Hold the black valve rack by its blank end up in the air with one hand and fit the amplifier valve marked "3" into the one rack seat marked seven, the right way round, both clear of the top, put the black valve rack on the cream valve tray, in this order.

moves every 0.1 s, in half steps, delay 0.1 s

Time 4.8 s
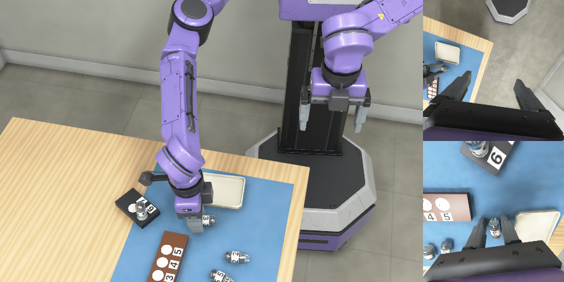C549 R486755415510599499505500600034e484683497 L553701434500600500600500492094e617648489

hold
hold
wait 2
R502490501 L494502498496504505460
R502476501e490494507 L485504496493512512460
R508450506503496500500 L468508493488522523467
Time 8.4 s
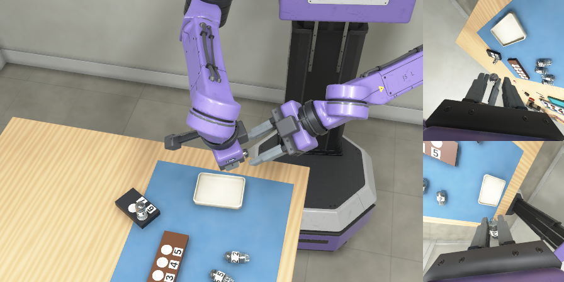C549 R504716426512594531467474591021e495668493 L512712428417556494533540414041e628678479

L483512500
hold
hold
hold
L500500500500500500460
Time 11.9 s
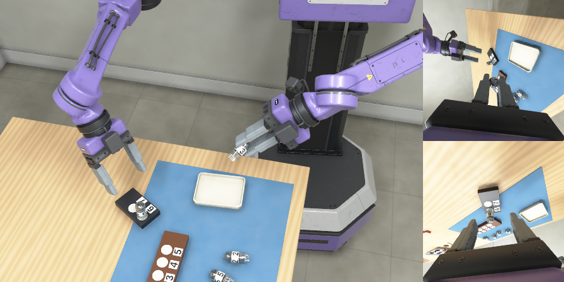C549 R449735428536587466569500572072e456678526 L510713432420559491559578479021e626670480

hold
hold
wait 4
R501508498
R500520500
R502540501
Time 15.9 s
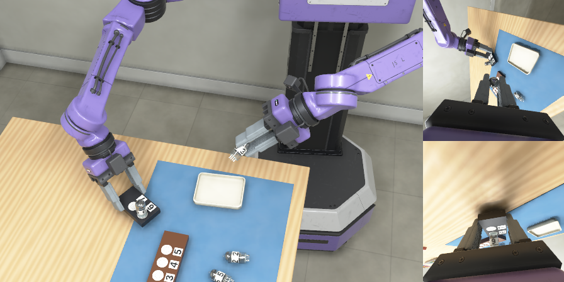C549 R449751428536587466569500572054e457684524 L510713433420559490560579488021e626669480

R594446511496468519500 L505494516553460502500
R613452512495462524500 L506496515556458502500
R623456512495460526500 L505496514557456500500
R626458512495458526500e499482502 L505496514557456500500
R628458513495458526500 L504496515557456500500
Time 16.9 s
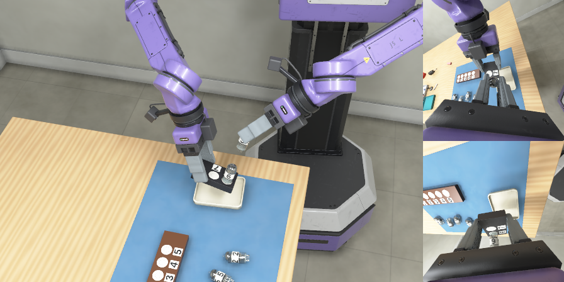C549 R493731433520594474522522595054e456672526 L512712439424565492536552577021e624656483

R547452540 L502496514546464502500
R530458540500498500500 L500496510534474501500
R522466534 L501498506522484501500
R516476525 L500500503510492500500
R511484516
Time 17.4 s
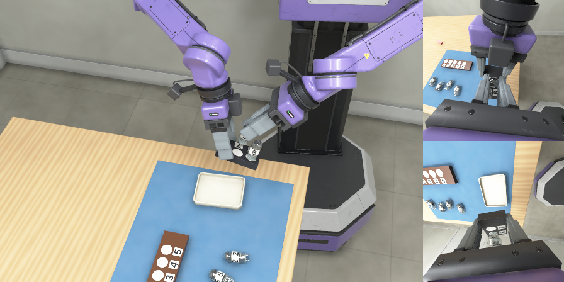C549 R504722440518595474514524596054e455669528 L512711441425566495515525596021e623652485

hold
hold
hold
hold
hold
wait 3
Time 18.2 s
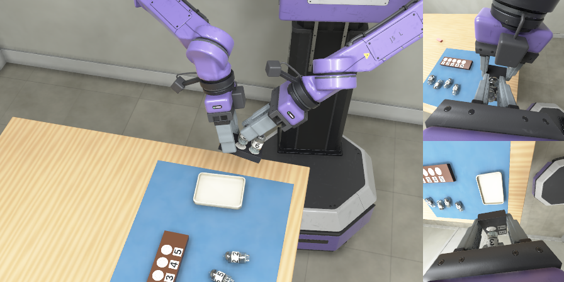C549 R505720442518595474514523596054e455668529 L512711441425566495514524596021e623652485

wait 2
L500500500502500501500
L498502499
L497506498
L497510498
L497510498
hold
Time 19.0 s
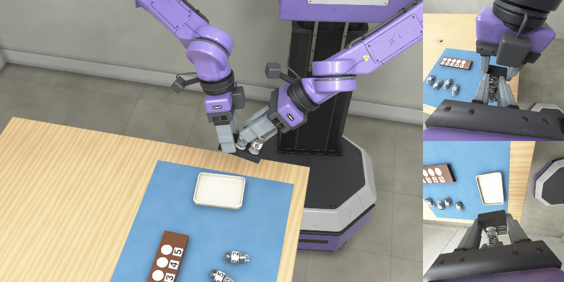C549 R505721442517595475514523596054e455668529 L512712441425566495514523596021e623653485

L498506499
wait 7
L497506500
L497508500
L496512499
L496512499500500500500
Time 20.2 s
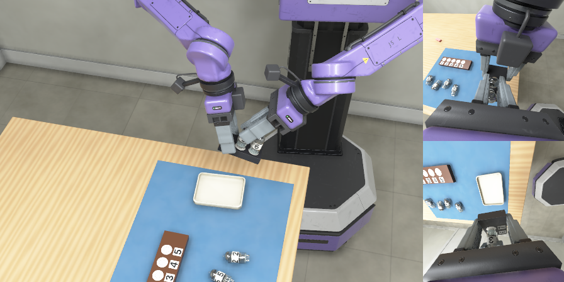C549 R505721442517595475514523596054e455668529 L512713440425566496514523596021e623654484

L496512499
hold
L498506499
L500500500
L502498501
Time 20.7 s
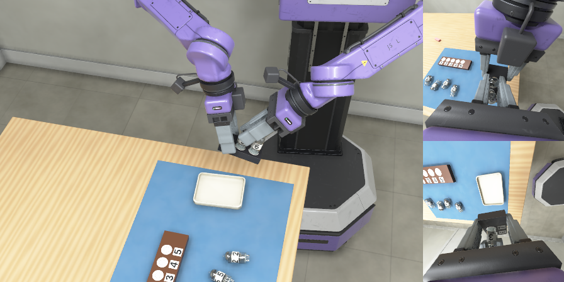C549 R505721442517595475514523596054e455668529 L511714440425566496515523596021e622655484

L502496501
L502496501
hold
hold
hold
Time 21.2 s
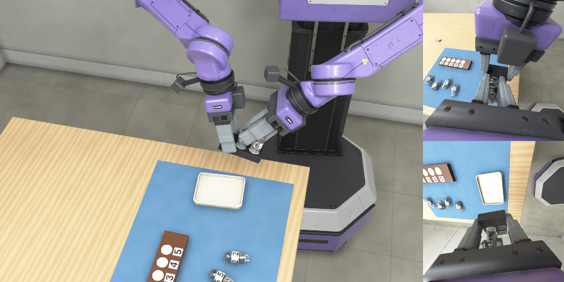C549 R505720442518595475514523596054e455668529 L512713440425566496514523596021e622655484

hold
hold
hold
hold
hold
L502500501499500502514
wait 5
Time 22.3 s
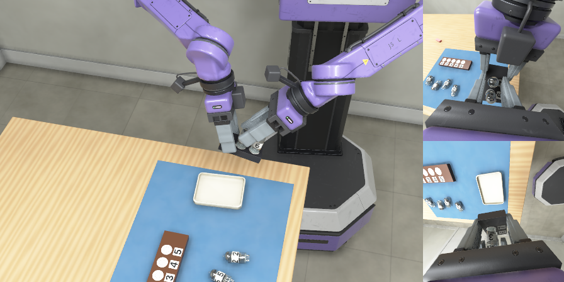C549 R505720442518595474514523596054e455668529 L512713440424565495514524596035e623655484

L506492502
L516484502
L533468502
R502500501 L549454502
R497508498502500497500 L562440504
R489522494506498489500 L566432505
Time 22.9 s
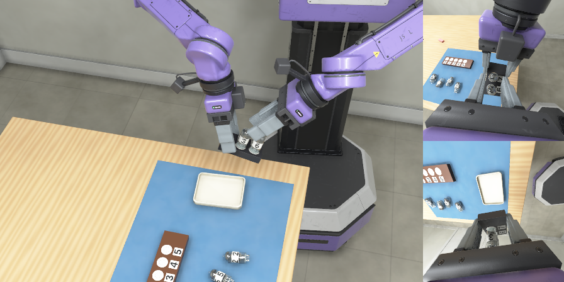C549 R505721442518595474514523596054e455668529 L517708441424565495514524596035e627651485

R475546486511498478500 L556438505
R462570481517498468500e501538488 L540454503
R452586477520500460500 L520474503
R448590476521500458500 L507490500
R456576479516500465500
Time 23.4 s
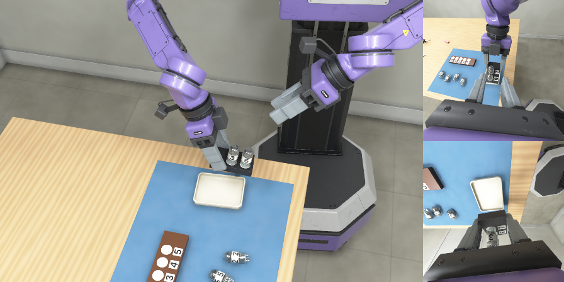C549 R499733439536592485516510598054e455673527 L527698441424565495514524596035e638642487

R469554484512500474500
R483528492
hold
hold
hold
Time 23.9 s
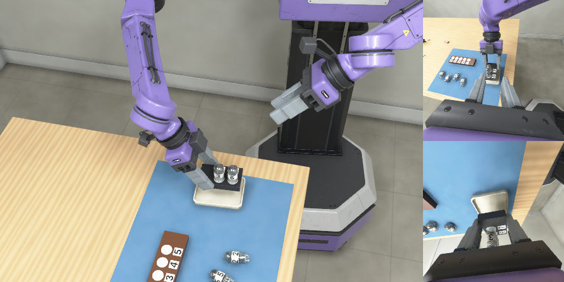C549 R494742436549587491516500599054e458679523 L527698441424565495514524596035e638642487

hold
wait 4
R500506500
R498514499
R498528499501500498500
R498538499
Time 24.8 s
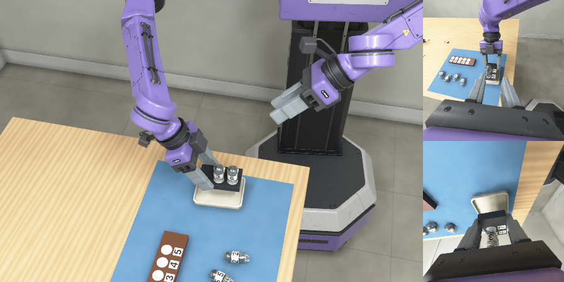C549 R494743436549587491517500599054e458679523 L527698441424565495514524596035e638642487

R498540499
R498538499500498500500
R499532502
R499526502
R500518500
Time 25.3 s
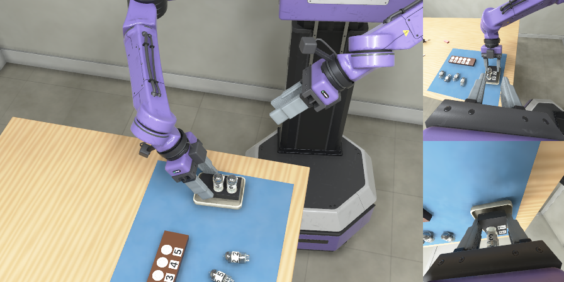C549 R493750436550586492516500599054e459682521 L527698441424565495514523596035e638642487

R500512500
hold
hold
hold
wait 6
R502502501500500500510
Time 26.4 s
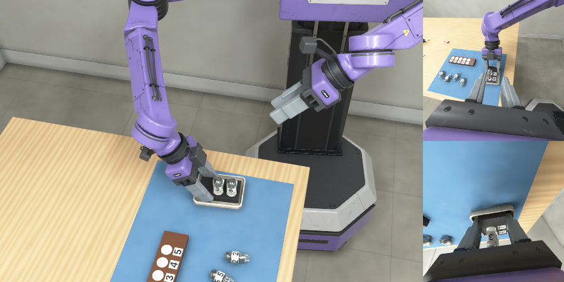C549 R493753436550586492516500599054e459682520 L527698441424565495514524596035e638642487

R502502501500500500503
hold
hold
hold
hold
